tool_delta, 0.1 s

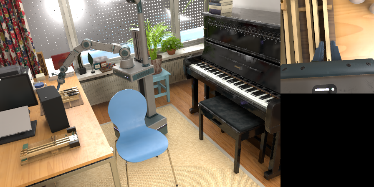R -975 971 2290, -46 87 -17, -36 0 93, 15. Base. Camera 1039, -5 44 90, 99 12 0

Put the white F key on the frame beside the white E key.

R492500515500500500500 B500500500
